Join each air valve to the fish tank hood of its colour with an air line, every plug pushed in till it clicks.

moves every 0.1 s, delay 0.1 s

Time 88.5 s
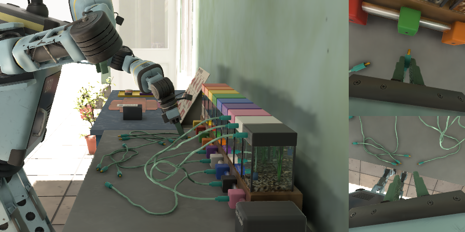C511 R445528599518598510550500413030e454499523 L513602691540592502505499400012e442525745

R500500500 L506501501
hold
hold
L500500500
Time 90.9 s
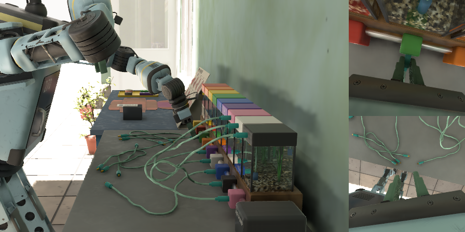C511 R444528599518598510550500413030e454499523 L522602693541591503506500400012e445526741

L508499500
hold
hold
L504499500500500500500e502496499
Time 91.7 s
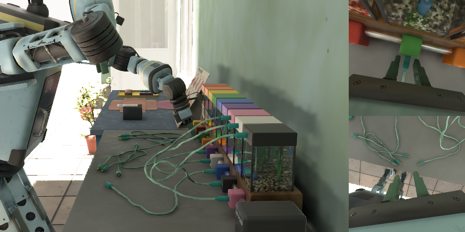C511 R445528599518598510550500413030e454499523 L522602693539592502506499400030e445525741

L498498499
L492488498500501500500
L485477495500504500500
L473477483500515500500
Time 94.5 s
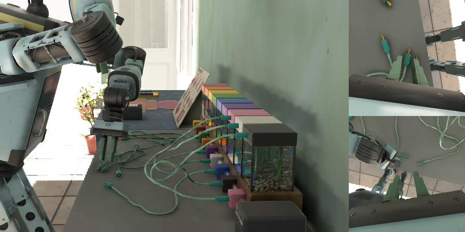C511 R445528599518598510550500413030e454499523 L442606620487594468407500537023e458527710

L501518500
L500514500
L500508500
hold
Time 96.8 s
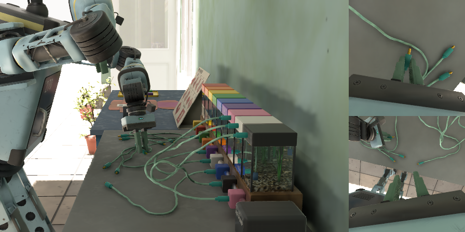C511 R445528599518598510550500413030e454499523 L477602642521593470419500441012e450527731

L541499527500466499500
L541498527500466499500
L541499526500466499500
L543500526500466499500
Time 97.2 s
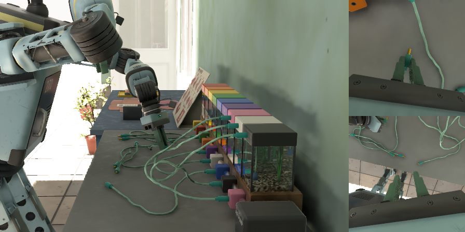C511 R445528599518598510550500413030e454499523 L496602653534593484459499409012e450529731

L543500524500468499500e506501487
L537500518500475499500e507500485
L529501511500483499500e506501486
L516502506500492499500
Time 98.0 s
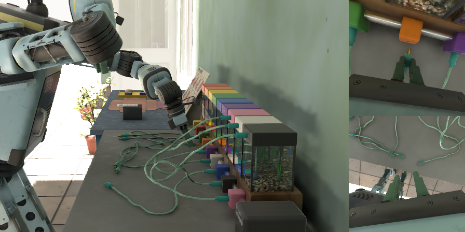C511 R445528599518598510550500413030e454499523 L516602663539592502506499400012e453530725

L502500502
L506500505
L507500505
L506501503
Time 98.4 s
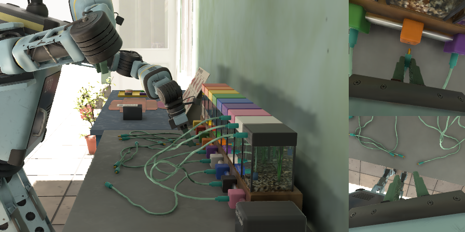C511 R445528599518598510550500413030e454499523 L517602665539592502506499400012e453530725

L506500501
L506500501
L507500501500500499500
L507500500
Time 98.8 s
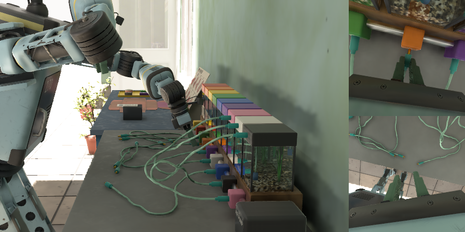C511 R445528599518598510550500413030e454499523 L520602665539592502506499400012e453530724

L507500500501500499500
hold
L503500500500500499500
hold
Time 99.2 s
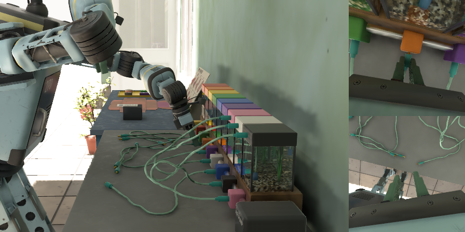C511 R444528599518598510550500413030e454499523 L521602665539592502506500400012e453530723

hold
L506499500
L512499500
L516499501500500496500
L516499501500500492500
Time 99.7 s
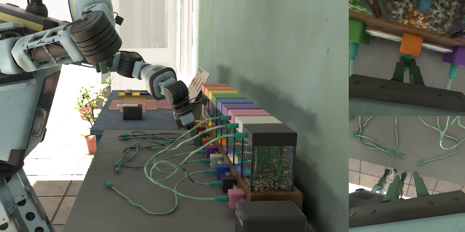C511 R444528599518598510550500413030e454499523 L523602665539592503506500400012e454531722

L518499501
L518498501500500496500
L515498501500500497500
L510499501499500497500
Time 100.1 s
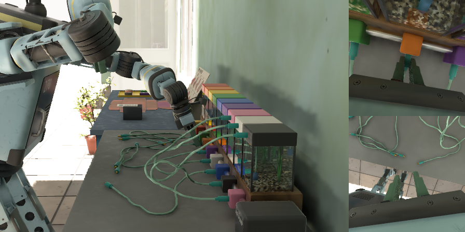C511 R444528599518598510550500413030e454499523 L523602665539592503506501400012e454531721

L509499500
L509499500
L509499500
hold
hold
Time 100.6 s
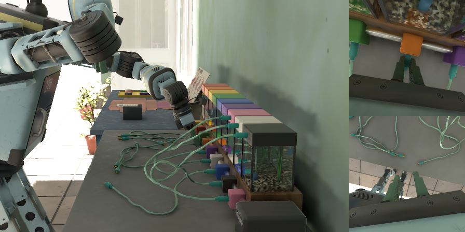C511 R444528599518598510550500413030e454499523 L523602665540592502506500400012e454531722

L506499500500500498500
L502500500500500500518e501496500
L500500499500500501500
hold
hold
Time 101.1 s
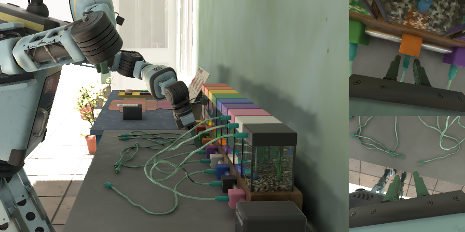C511 R445528599518598510550500413030e454499523 L523602665538592503506500400030e454530722

hold
L496492501
L490481501499502500500
L483477513499509500500
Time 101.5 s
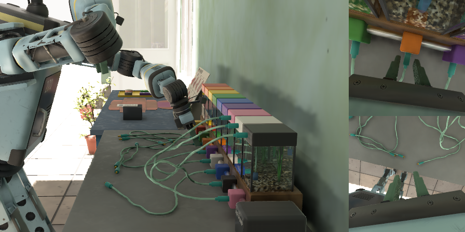C511 R445528599518598510550500413030e454499523 L521598665539592501505500400030e453528725

L477482531500520501500
L476491546500528502500e469487554
L477500553500531502500e463490552
L478505555501531502500e462495546
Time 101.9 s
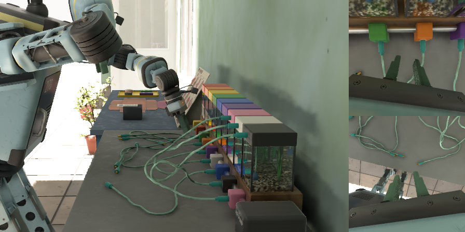C511 R445528599518598510550500413030e454499523 L511594683535593488468500405030e441523746

L479506553501529501500e463498538
L480507551501528502500e465499531
L481506551501528501500e469499524
L482510547501527501500
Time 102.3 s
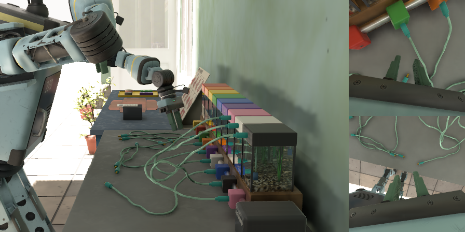C511 R445528599518598510550500413030e454499523 L502596707525593475431500428030e426522761

L486512537501522501500
L491511524501515501500
L496506511501508500500
hold
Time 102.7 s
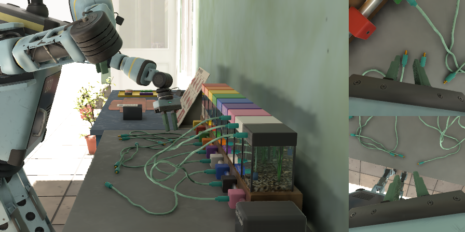C511 R445528599518598510550500413030e454499523 L498601718518594471416499446030e420524764

L500500500500500500500
hold
hold
L500509501500497500500
L500517501500494500500
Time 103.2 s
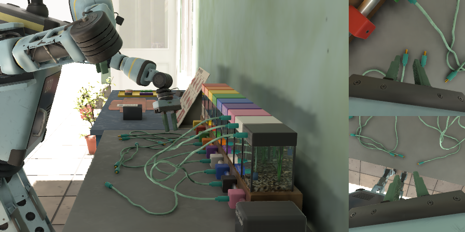C511 R445528599518598510550500413030e454499523 L498602718519594471417499445030e420525764

L500520500500495500500
L500519500
L500518500501499500500
L500514501
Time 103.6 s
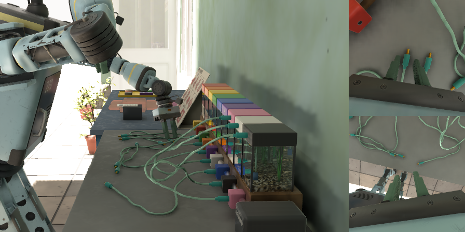C511 R445528599518598510550500413030e454499523 L498611718520594472419500441030e421528763

L500508500
hold
hold
L500500500500500500470
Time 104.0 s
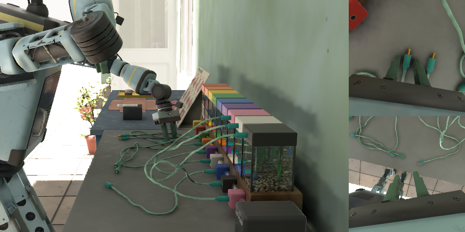C511 R445528599518598510550500413030e454499523 L498613718520594473420500441030e422529762

hold
hold
hold
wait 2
L501486504499496500500e496491504
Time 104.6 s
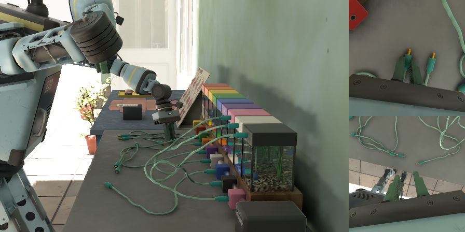C511 R445528599518598510550500413030e454499523 L498613718520594473420500441012e422529762

L503474510499491500500e493485507
L505476521500480499500
L507485531499470499500
L509491536499466499500
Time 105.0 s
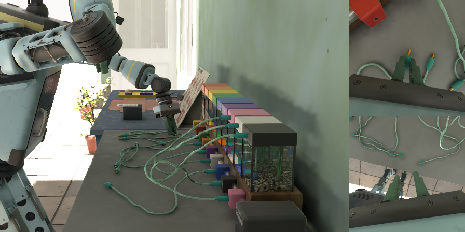C511 R445528599518598510550500413030e454499523 L500604725527594477435500424012e417524766

L510496537499465499500
L512498536499465499500
L515499534500467499500e504497498
L519500525500474499500
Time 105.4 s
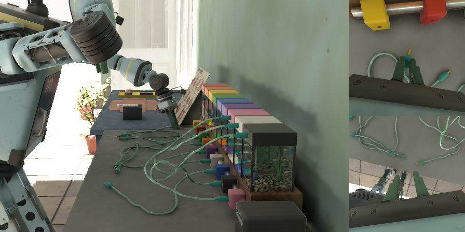C511 R445528599518598510550500413030e454499523 L505602741536593492482499402012e416523767

L520501515500481499500
L513501507500490500500
hold
hold
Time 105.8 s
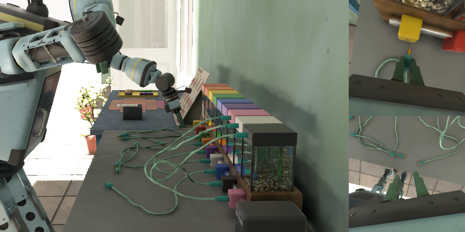C511 R445528599518598510550500413030e454499523 L512602747537593501506499400012e420524764

hold
L500501500
L504500504501500499500
L507499506
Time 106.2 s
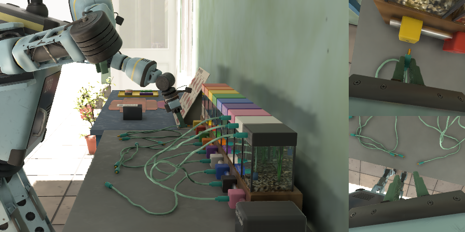C511 R445528599518598510550500413030e454499523 L512602747538593501505499400012e420524764

L507499505
L506500502
L506500501
L506500501
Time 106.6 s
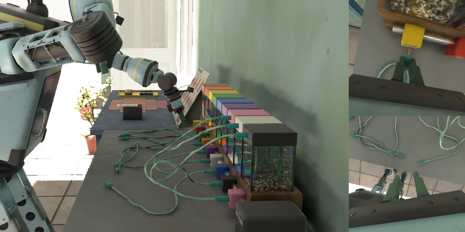C511 R445528599518598510550500413030e454499523 L515602749538592502506500400012e422524763

L507500500500500499500
L508500500
L506500500500500499500
hold
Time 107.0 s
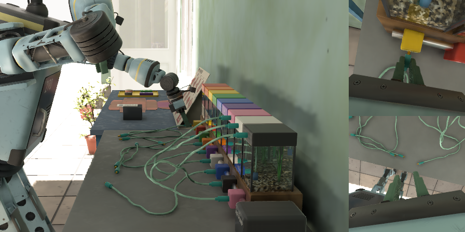C511 R444528599518598510550500413030e454499523 L517602749539592502506500400012e424525761

hold
L508499500500500499500
L514499501500500498500
L516499501500500495500
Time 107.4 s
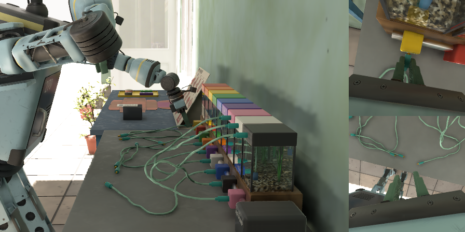C511 R444528599518598510550500413030e454499523 L519602749539592502506500400012e425525760

L516499501500500492500
L517498501500500494500
L516498501500500497500
L512498501500500498500
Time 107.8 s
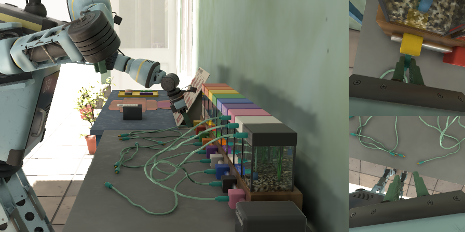C511 R443528599518598510550500414030e454499523 L519602749540592502506499400012e425526760

L508499501501500497500
L508499500501500497500
L508499500
hold
